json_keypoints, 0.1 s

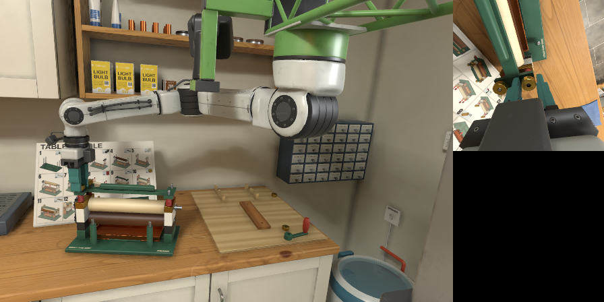R 687 520 1093, 0 0 -100, -96 26 0, 31. Base. Camera -210 300 1423, 94 -25 -23, -24 -97 6
{"arm": {"points": [686.8, 520.4, 1213.5, 711.1, 513.7, 1093.5, 662.2, 527.1, 1093.5]}, "base": [0.0, 0.0, 0.000]}

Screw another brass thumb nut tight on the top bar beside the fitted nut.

{"arm": {"points": [686.7, 520.2, 1213.1, 706.1, 518.8, 1093.1, 666.9, 521.4, 1093.1]}}
